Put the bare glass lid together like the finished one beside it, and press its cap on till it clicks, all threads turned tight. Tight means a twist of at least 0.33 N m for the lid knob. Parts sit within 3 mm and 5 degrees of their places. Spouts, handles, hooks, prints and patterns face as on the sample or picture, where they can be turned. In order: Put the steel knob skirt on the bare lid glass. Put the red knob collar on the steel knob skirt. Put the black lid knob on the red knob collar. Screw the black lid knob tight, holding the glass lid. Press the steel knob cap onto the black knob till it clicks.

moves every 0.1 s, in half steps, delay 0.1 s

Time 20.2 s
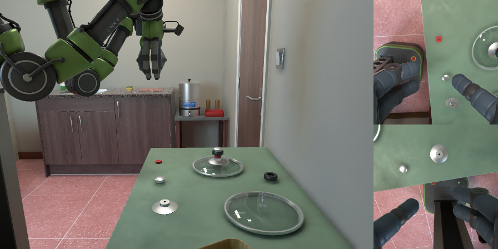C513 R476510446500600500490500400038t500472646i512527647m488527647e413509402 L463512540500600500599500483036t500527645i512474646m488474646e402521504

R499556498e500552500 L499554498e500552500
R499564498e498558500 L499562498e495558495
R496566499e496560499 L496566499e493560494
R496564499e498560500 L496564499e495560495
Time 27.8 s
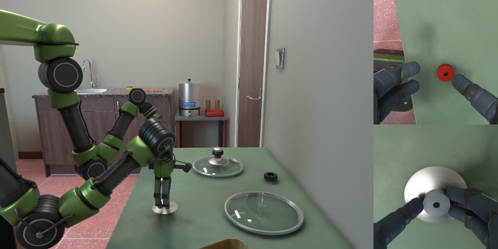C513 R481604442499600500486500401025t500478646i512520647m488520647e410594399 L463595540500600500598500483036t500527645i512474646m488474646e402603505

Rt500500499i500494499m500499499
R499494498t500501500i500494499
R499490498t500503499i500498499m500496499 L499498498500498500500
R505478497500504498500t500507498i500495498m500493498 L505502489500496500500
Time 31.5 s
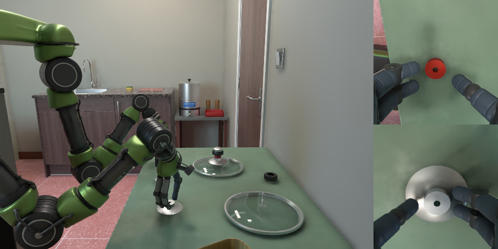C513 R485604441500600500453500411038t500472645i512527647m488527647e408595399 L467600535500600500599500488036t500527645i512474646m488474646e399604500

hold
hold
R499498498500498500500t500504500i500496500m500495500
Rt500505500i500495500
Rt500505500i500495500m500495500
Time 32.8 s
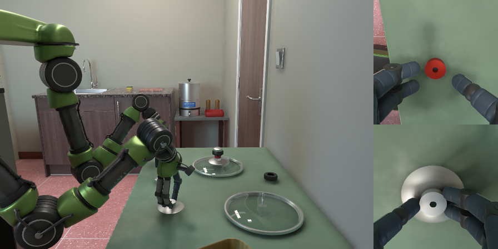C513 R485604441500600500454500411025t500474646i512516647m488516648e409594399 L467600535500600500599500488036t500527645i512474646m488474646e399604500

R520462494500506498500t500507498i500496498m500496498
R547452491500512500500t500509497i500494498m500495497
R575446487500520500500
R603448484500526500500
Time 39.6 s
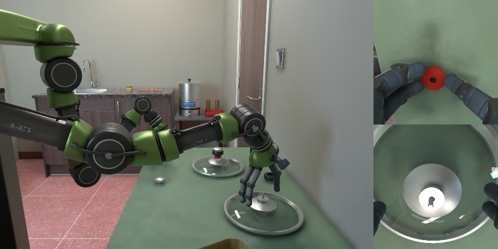C513 R551592430500600500416500446121t500429647i512568647m488567647e452549402 L471601531500600500598500482021t500518645i512481646m488480646e400604500

R447448465500496500500 L577462403500530500500t500495498
R431460454500494502500 L585468393500532500500t500494498i500505499m500506499
R422470448500494502500m500501500 L588472390498532500500i500506498m500506498
R417482445500494502500 L589476386499530498500t500493498m500507498
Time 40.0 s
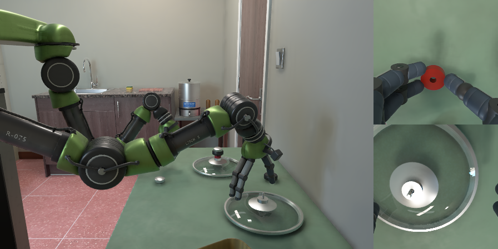C513 R542585424501600500417500444126t500425645i512574646m488574646e447559399 L484596516499600501594501467021t500518645i512481646m488480647e411602500

R413490444500494500500 L589478386499530498500i500507498
R413496444500494500500 L589480386499528498500t500492497m500507498
R413502442500494502500 L591480388498526500500i500506498
R413504442501494502500 L591480388500522500500
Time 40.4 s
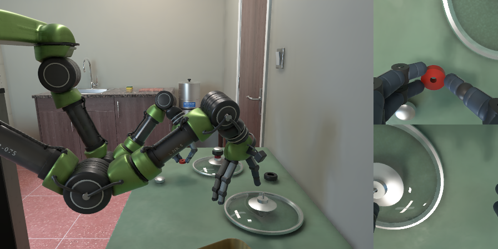C513 R529584416501600500419501441126t500425645i512574646m488574646e440571394 L498593498500600500588501452020t500518645i512481646m488480646e422598497

R413506442501494502500 L591480386500522500500
R413506442500494502500 L589480386500520498500
R413506444500494502500 L589478386499518498500
R413506444 L589478388499516498500
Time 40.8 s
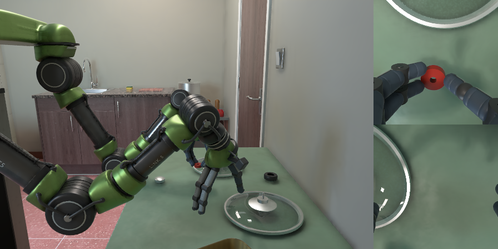C513 R516585407501600500421501439126t500425645i512574646m488574646e432580390 L512590481499600501582501443020t500518645i512481646m488480646e435593491

R415506444500496502500 L591478388499514498500
R415506444 L591480388499514498500
R415506444500496500500 L589480388499512498500
R417506445 L589480388499512498500
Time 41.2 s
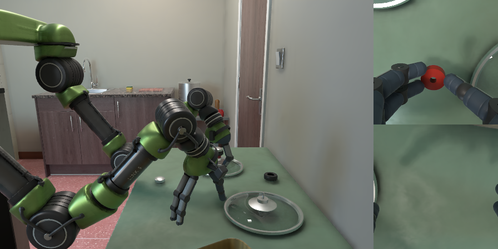C513 R503586398501600500422500437126t500425645i512574646m488574646e424587385 L527588463499600500577501437020t500518645i512481646m488480646e446585484

R418504447 L589480388500510498500
R425504451 L591482388500510498500
R434504459 L591484388500508498500
R445504464 L585490395499508498500
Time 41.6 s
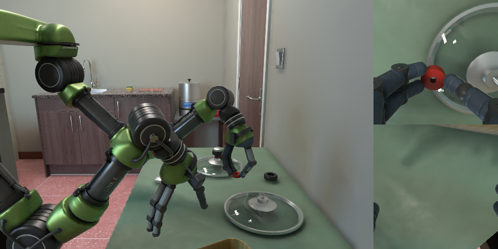C513 R491587391501600500423501437126t500425645i512574646m488574646e416592382 L541585446499600501574501433020t500518645i512481646m488480646e457573475

R455502473 L576496405499506498500
R469500482 L559510428
L543520449
L524520471
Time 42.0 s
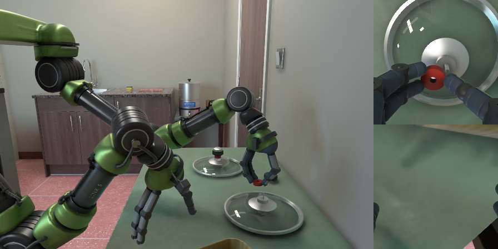C513 R486587387501600500423501437126t500425645i512574646m488574646e412594380 L552586433499600501572501431020t500518645i512481646m488480646e463563469

R496500499 L512512486
hold
hold
hold
hold
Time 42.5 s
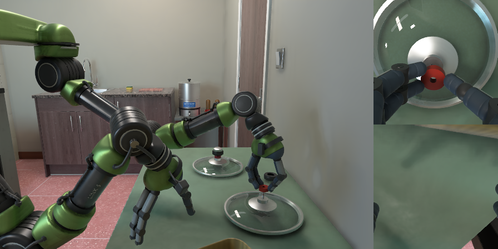C513 R485587387500600500423500437126t500425645i512574646m488574646e412594380 L554587431500600500572500431020t500518645i512481646m488480646e464562468

Lt500493498i500507498m500508498
L497498503
hold
hold
hold
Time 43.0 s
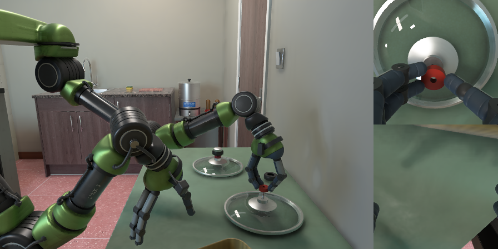C513 R486587387500600500423500437126t500425645i512574646m488574646e412594380 L554587431500600500572500431020t500518645i512482646m488480647e463562468

hold
L496502501
L496508501
L496512501
L496512499
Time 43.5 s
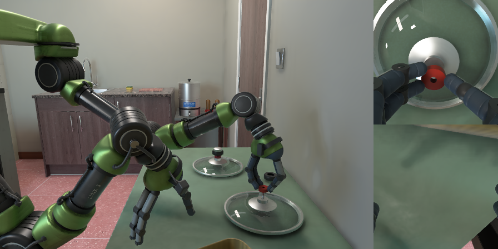C513 R486587387500600500423500437126t500425645i512574646m488574646e412594380 L553588431500600500572500431020t500518645i512482646m488480647e463563468

L498512500
L498512500
L498508501
hold
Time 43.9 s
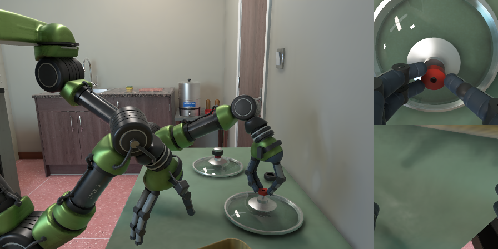C513 R486587387500600500423500437126t500425645i512574646m488574646e412594380 L553591431500600500572500431020t500518645i512482646m488480647e463563468

hold
hold
L498508500
L498516500
L498520500
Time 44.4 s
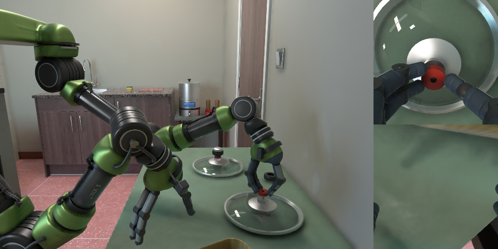C513 R486587387500600500423500437126t500425645i512574646m488574646e412594380 L553592431500600500572500431020t500518645i512482646m488480647e462564468

L498518501
L498510501500502500500
hold
hold
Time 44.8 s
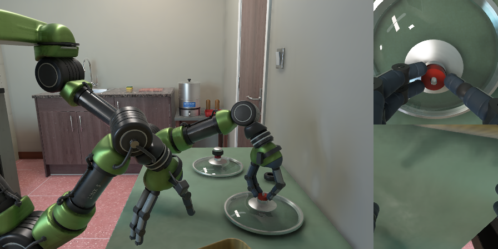C513 R486587387500600500423500437126t500425645i512574646m488574646e412594380 L553594431500600500572500430020t500518645i512482646m488481647e462564468

hold
Lt500495498i500505498m500506498
Lt500498499i500502499m500502499
Lt500501500i500499500m500499500
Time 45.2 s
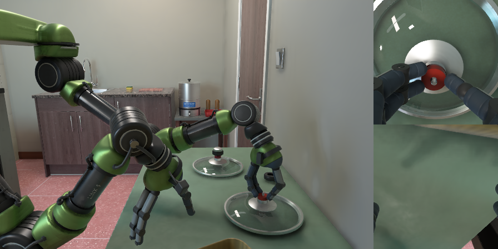C513 R486587387500600500423500437126t500425645i512574646m488574646e412594380 L553594431500600500571500430021t500519645i512482646m488481646e462564468

L500498502t500502500i500497500m500497500
L504488515500498500500t500503500i500496500m500496500
L510478533500496500500t500504500i500495500m500496500
L522476563500492500500t500512500i500489500m500489500
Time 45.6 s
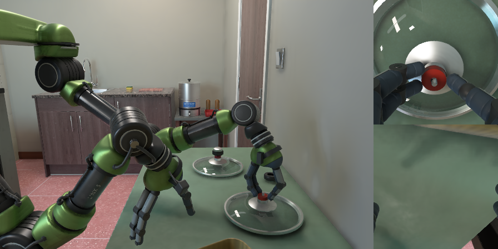C513 R486588387500600500423500437126t500425645i512574646m488574646e412594380 L554593433500600500572500431028t500522645i512478646m488477646e463564469

L533482586500490500500t500516500i500485500m500486500
L544492609500486500500m500489500
L549502623500486500500i500493500
L551508630500484500500
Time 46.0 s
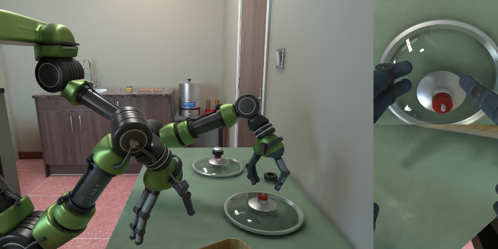C513 R486587387500600500423500437126t500425645i512574646m488574646e412594380 L560592447500600500576500435056t500537645i512464646m488464646e466561476

L551510632500484500500
L551512632500484500500
L551512632500486498500
L548514627500488498500
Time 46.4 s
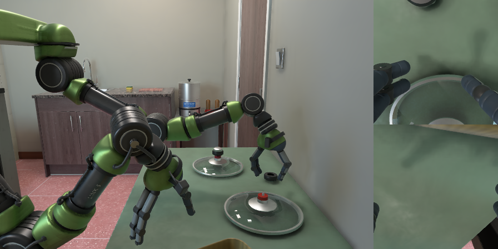C513 R486587387500600500423500437126t500425645i512574646m488574646e412594380 L569594468499600500581500442058t500538645i512463646m488464646e470557485

L544516618500488498500
R498498500 L536520597500490500500
L527520574500492500500
L515516547
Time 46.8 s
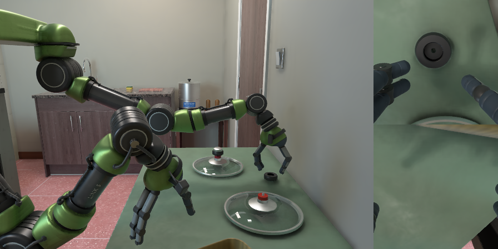C513 R486587387500600500423500437126t500425645i512574646m488574646e412594380 L575597484499600500584500446058t500538645i512463646m488464646e474549493

hold
hold
hold
hold
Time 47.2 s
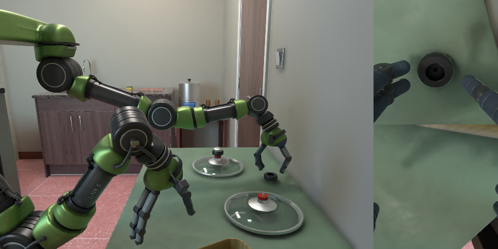C513 R486587387500600500423500437126t500425645i512574646m488574646e412594380 L577598488499600500585500447058t500538645i512463646m488464646e475547495

hold
hold
L497496497
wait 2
L495516495500500498500
L495534495
L495542495
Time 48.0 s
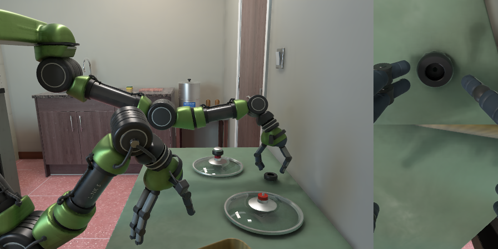C513 R486587387500600500423500437126t500425645i512574646m488574646e412594380 L577599487500600500585500447058t500538645i512463646m488464646e475548494

L495536497
L497522497
hold
L496502499
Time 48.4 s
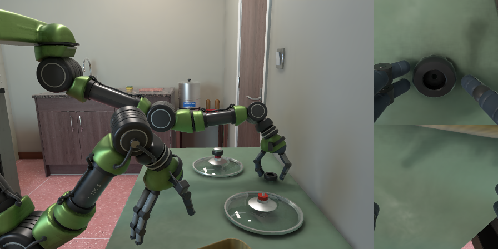C513 R486587387500600500423500437126t500425645i512574646m488574646e412594380 L576605487500600500585500447058t500538645i512463646m488464646e474549494

hold
hold
Lt500496500i500504500m500504500
Lt500495500i500505500m500505500
Lt500495500m500505500
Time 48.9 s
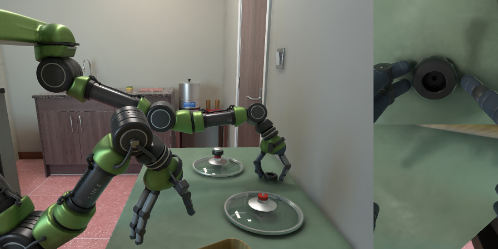C513 R486587387500600500423500437126t500425645i512574646m488574646e412594380 L576605487500600500585500447052t500535645i512466646m488466646e474549494

Lt500495500i500505500m500505500
Lt500495500i500505500m500505500
Lt500495500i500505500m500505500
Lt500498500i500501500m500502500
L496494499t500493498i500505499m500505499
L494482492t500487497i500509498m500509498
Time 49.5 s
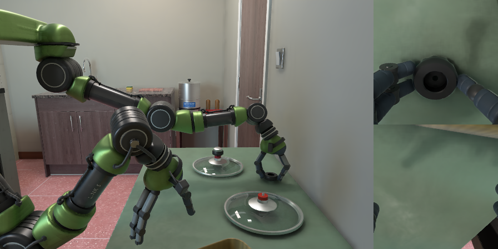C513 R486587387500600500423500437126t500425645i512574646m488574646e412594380 L576605487500600500585500447045t500532646i512469647m488470647e474549494

L491466486i500510498m500510498
L482452465t500487497i500511498m500511498
L473444442502502500500
L463444415502504500500
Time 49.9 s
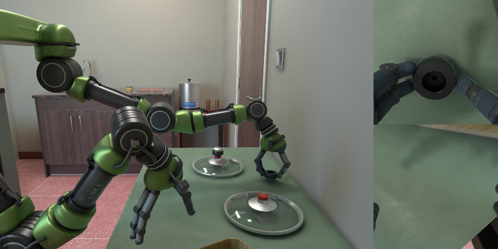C513 R486587387500600500423500437126t500425645i512574646m488574646e412594380 L575601484500600500585500447043t500530645i512470647m488471647e473552492

L457444397500506500500m500511497
L450450385500506500500
L449454381500506500500
L447458378500506500500
